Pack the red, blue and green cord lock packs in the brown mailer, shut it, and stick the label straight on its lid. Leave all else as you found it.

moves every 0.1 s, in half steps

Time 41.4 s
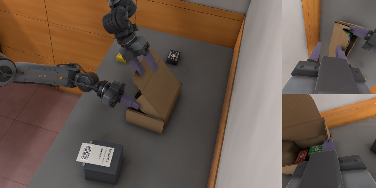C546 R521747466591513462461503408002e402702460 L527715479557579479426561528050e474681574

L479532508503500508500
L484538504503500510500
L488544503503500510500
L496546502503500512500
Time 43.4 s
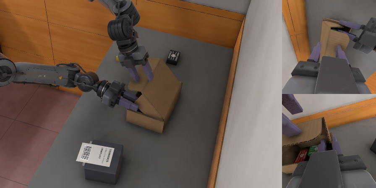C546 R521747466591514462461502408024e402702460 L524726480543589484417546532050e468685567

hold
R500500500
R483498508
R460494516
R443494511
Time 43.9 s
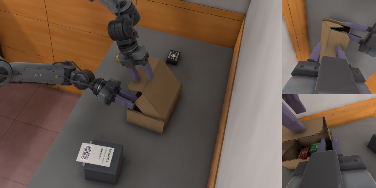C546 R515746468591514462461502408024e398703459 L524726480544589484417547531050e468685567

R440494492
R457496470500496502500
R480500452501490506500e473490427
R508502455501482510500
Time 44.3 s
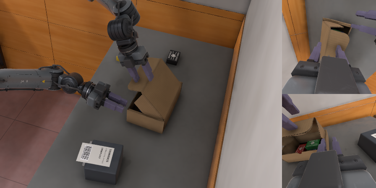C546 R508746461593517466466502406024e389702448 L524726480544588484417547532050e468685568

R529504471503476514500
R538506483502472518500
R540506486502470520500
R533508489502474516500
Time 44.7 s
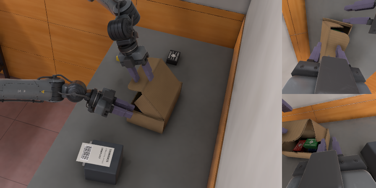C546 R516747457594530486486500401024e390697432 L524726480544589484417547532050e468685567

R528512499501482510500
R521518508501490506500
R519518514
R509520511
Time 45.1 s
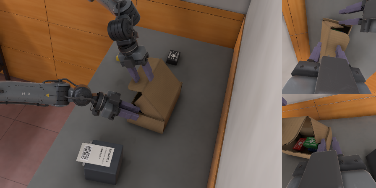C546 R520751458594534493492500400024e394695431 L524726480544588483417547531050e468685567

R497522508
R490524503
R487530505
R485532505
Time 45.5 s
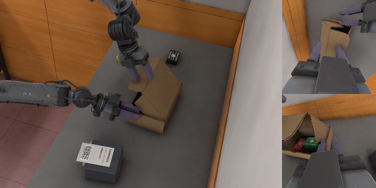C546 R520752459595531493492501400024e394696433 L525726480544588484417547532050e468685568

hold
hold
L494526501
L494550501500502500500
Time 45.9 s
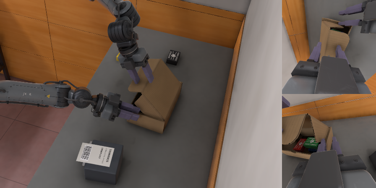C546 R520752459595530493492502400024e394696433 L524730480543589484417546532050e468685568

L498550500
L504538496500500502500
L506534497501500506500
L506536497503500508500
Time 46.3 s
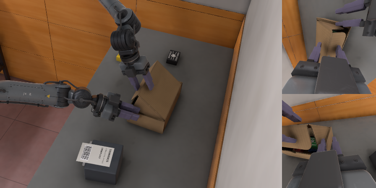C546 R520752459595529493492502400024e394696433 L525737480541590484416544533050e470683568

L506534497503500508500
L506530497503500506500
L504528498503500508500
L500526500503500510500
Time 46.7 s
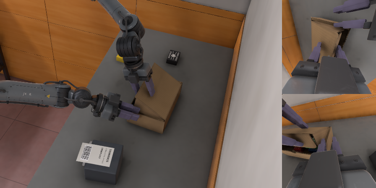C546 R520752459595529493492502400024e394697433 L527745479533593488413536534050e470681563

L496522502503500510500
L494518503503500508500
L489520505503500508500
L489520505503500508500
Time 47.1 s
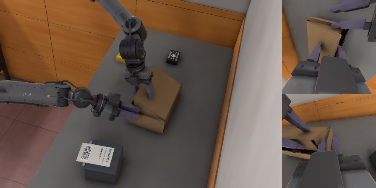C546 R520752459595529493492502400024e394696433 L526748479528595489411530535051e470680560

L489518505503500508500
L489516505503500506500
L483514508
L475512512502500504500
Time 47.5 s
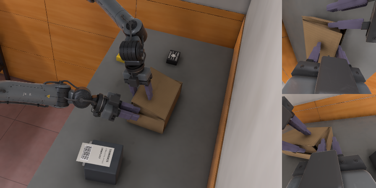C546 R520752459595530493492502400024e394697433 L524750480526596490410527535052e469681559

L464514515
L462516517
L473522513500500498500
L483530508499500494500
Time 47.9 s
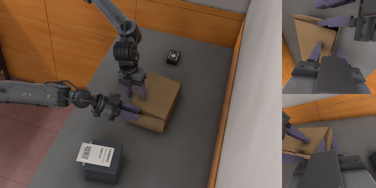C546 R520752459595530493492502400024e394696433 L519753482527596490411528535050e467684563

L487536505497500494500
L491534505497500494500
L494522503
hold
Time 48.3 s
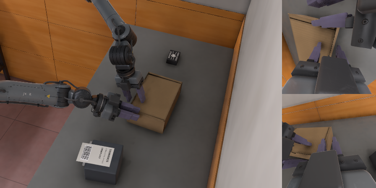C546 R520752459595530493492502400024e394696433 L518757482531594488412533534050e467685566

hold
R490508503 L496484502
R490484499493500511508e498488474 L504460504502502502460
R479464488481496508500 L531452513498502498460
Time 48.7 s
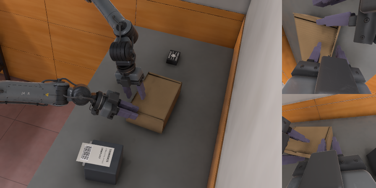C546 R518749459594533492492498400024e394696431 L519752483531594488412533535050e467686566

R469452467468492503500 L566458524497500494460
R444462451452490501500 L591468539497498490500
R423478443440486502500 L602478548497500488460
R413492438434486502500 L604484552495500487471
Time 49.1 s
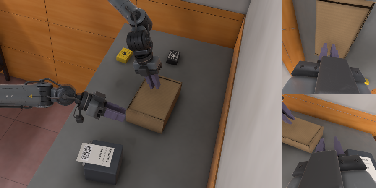C546 R507742449594532489500466406032e385689418 L537746491537592486414539534014e474681572

R416500436432486502500 L602482550495500489500
R417506438434486502500 L581486540497500492500
R415510438434486500500e463464464 L558490528497500492500
R413516438434486502500 L527496513
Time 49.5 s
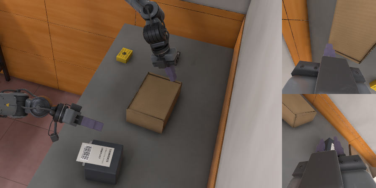C546 R486743434595525484511420441032e376681408 L556743500544588483418547532000e480676577

R415522438434486502500 L508500505
R419530440436486502500
R425534445440486500500
R440530456452490499500
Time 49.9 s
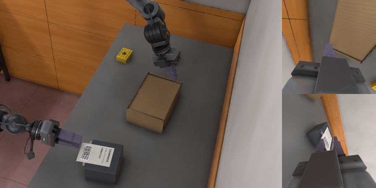C546 R469750421597518484516402486032e369677406 L556742500544588483418547532000e480675577

R451526467466494503500
R477512484482498502500
hold
hold
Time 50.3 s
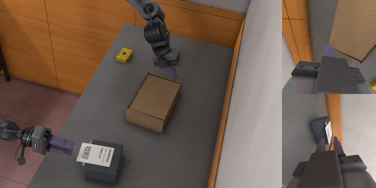C546 R464752418597517484517401498032e367677406 L556743500544588483418547532000e480675577

hold
R512502497
R526504496502502498500
R532504497
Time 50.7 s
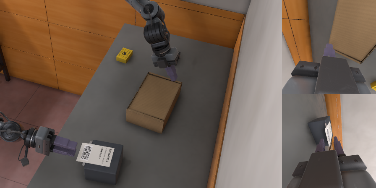C546 R468752417597517483516401497032e369678407 L556743500544588483418547532000e480675577

R528506497
R527504494
R523504494
R514504497
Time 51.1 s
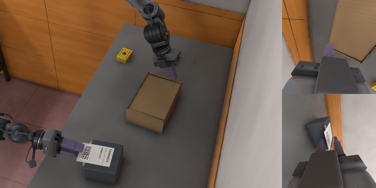C546 R474753416597516483516401497032e371680408 L556743500544588483418547532000e480675577

hold
R500500500
R500500500500500502468
hold
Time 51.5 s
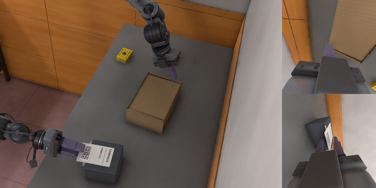C546 R474753417597517483517402497032e372680408 L556743500544588483418547532000e480675577

R500500500
hold
hold
hold
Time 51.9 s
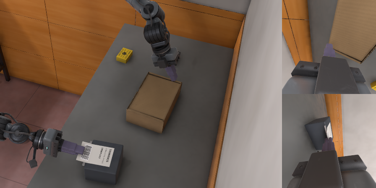C546 R474753417597517483517401497000e372679408 L556743500544588483418547532000e480675577

hold
hold
R496476500
R492452503e491464469
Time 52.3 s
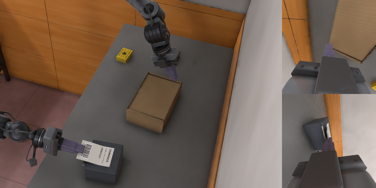C546 R474749417597517483517401497000e371678407 L556743500544588483418547532000e480675577

R491440511
R504442522500502500500
R535462552500504498500
R563484580500506498500
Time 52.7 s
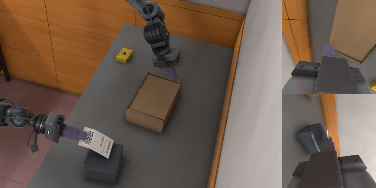C546 R476740422597517481517401497000e371674403 L555743500544588483418547532000e480675577

R577494598500508500500
R579496602500508500500e558564562
R577496602500508500500e563562572
R577496600500508500500e565558582
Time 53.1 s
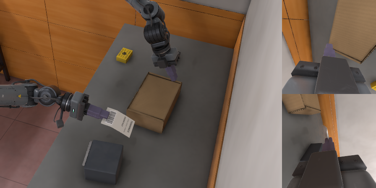C546 R495739447595517475516401495000e383688417 L556743500544588483418547532000e480675577

R577498602500508500500e566552591
R577498602500508500500e569546599
R577496600500508500500e570536607
R577496600502508500500e572524613
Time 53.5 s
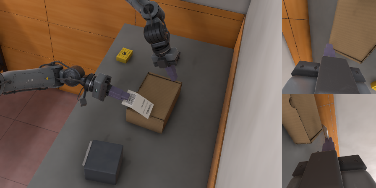C546 R510738467594517470516401495000e398698439 L556743500544588483418547532000e480676577

R577496600502508502500
R571498595500508502500
R557498576500506500500
R539502554500504500500
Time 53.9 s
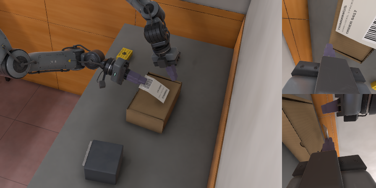C546 R526737487592517464516401493000e412699464 L556743500544588483418547532000e480675577

R520520524
R505538507
R498548500
R498544502
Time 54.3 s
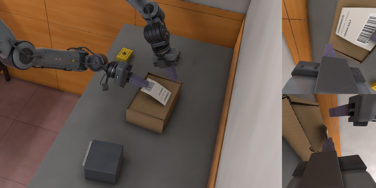C546 R528744490592517463515401493000e416697474 L556743500544588483418547532000e480675577

R500526502
R500508500
hold
hold
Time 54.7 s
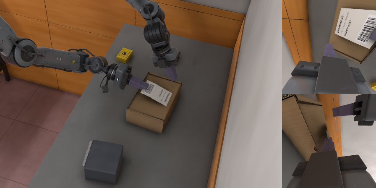C546 R528748490592517464516401493000e416697477 L556743500544588483418547532000e480675577

hold
Re509496491
hold
Re511494491
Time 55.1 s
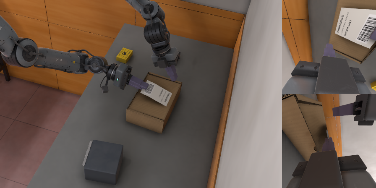C546 R528748490592517464516401493000e417696476 L556743500544588483418547532000e480675577

R500508500 L492504483
R500518498500500502500 L482510460
R498518498 L472516437
L467522425
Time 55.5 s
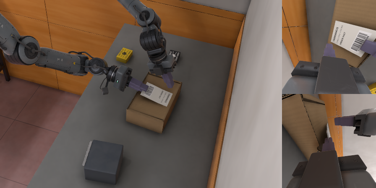C546 R528751490591518464517402493000e419695477 L551746490544588483418547532000e479675571

R500502500 L474528437500502500500
L485534464
L493532489
L496522498
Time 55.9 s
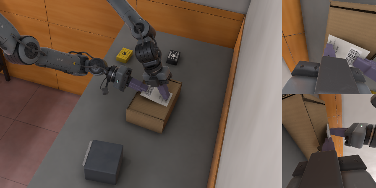C546 R528751490591518464517402493000e419695477 L548752483543588483418547533000e477674561

L500516500
L500516500
L500514500
L498514502
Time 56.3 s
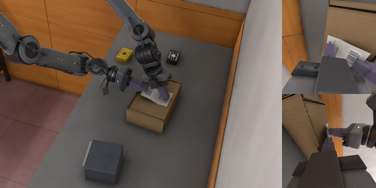C546 R529751490591518464517402493000e419695477 L548753483544588483418547533000e476674560

hold
hold
R496500502500500500513
hold
hold
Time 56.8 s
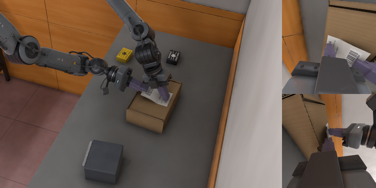C546 R529751490591518464517402493000e419695477 L548753483544588483418547533000e476674561

hold
R498500500
hold
R492498501
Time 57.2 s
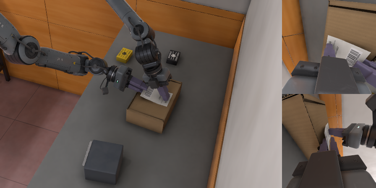C546 R528751490591518464517402493013e418695477 L548753483544588483418547533000e476674560

R469494511
R444490517
R426484513
R416482500
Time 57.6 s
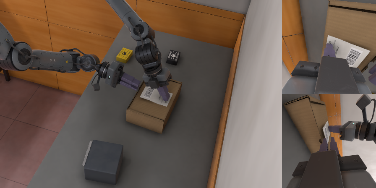C546 R518748494591518464517402493013e411699471 L548753483544588483418547533000e476674560

R410480473e425526443
R414480456498500498527e407524443 L498510502
R428482455e412516456 L498498502
R449486467e432508474 L492488503
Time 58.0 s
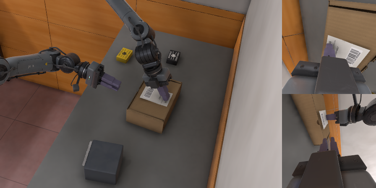C546 R499744486592518464517402494013e393704459 L548753483544588483418547533000e476675561

R475492486 L475484510
L464490517
R502500500 L462506519
L471518513
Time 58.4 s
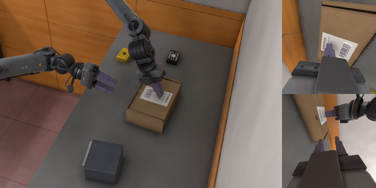C546 R496743485592518464516402494040e389704458 L542751485544588483418547533000e475679569

L485522507
L496518502
L500514500
hold
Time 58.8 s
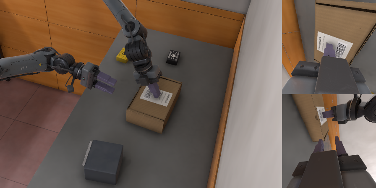C546 R496743484592517464516402494040e389704458 L539754486544588483418547533000e474680570

hold
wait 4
L500508500
L500496500
L494486501
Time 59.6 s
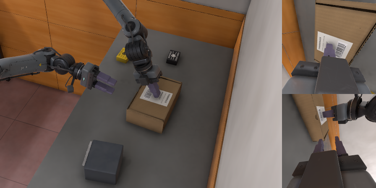C546 R496743484592517464516402494040e389704458 L539754486544588483418547533000e474680570

L475480510
L462490517
L460510516
L469522511
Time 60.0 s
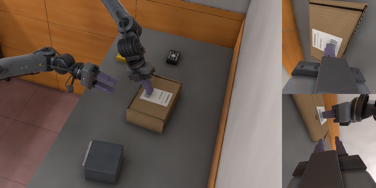C546 R496743484592517464516402494040e389704458 L531753489544588483418547533000e472684576

L485522505
L498518502
L502514500
hold
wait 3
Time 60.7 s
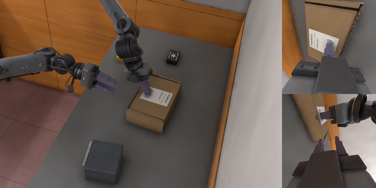C546 R496743484592517464516402494040e389704458 L530754490544588483418547533000e471685577

L502488502
L501462508500500500540
L499446536
L494448568
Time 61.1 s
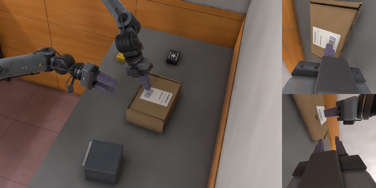C546 R496743484592517464516402494040e389704458 L530747493544588483418547533000e470686582

L490456589e481516575
L489462595
L491464598
L491466596
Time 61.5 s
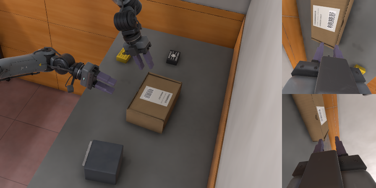C546 R496743484592517464516402494040e389704458 L528738513544588482418547533040e464689598

L492472580
L495480558
L497490530
hold
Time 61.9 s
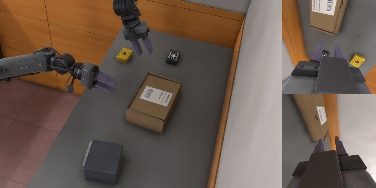C546 R496743484592517464516402494040e389704458 L526733526544588482418547533040e459691605

hold
hold
hold
hold
L500500502
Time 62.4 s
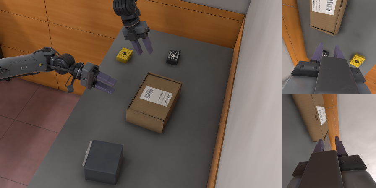C546 R496743484592517464516402494040e389704458 L526733526544588483418547533040e459691605

L500498502
hold
hold
hold
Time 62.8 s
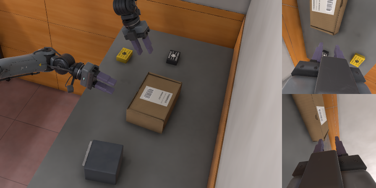C546 R496743484592517464516402494040e389704458 L526733527544588483418547533040e459691605

hold
hold
hold
hold
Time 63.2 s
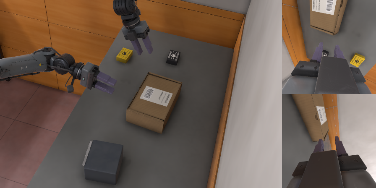C546 R496743484592517464516402494040e389704458 L526733527544588483418547533040e459691605

done
